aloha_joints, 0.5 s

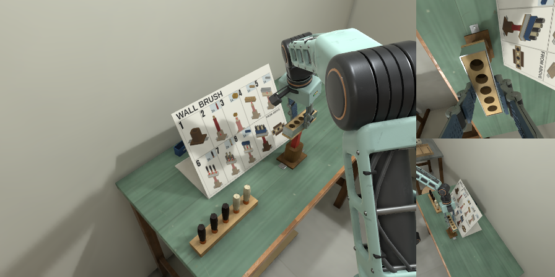R joints 25 30 -19 86 -7 52 53, 451 -426 188, 1 -34 -94, 100 0 1, 36. Torso joints 274. Base. Camera 139 225 751, 56 -47 -69, -68 -73 -5
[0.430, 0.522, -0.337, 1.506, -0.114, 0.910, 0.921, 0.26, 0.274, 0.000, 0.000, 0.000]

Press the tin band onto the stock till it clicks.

[0.435, 0.544, -0.334, 1.520, -0.105, 0.877, 0.921, 0.18, 0.273, 0.000, 0.000, 0.000]
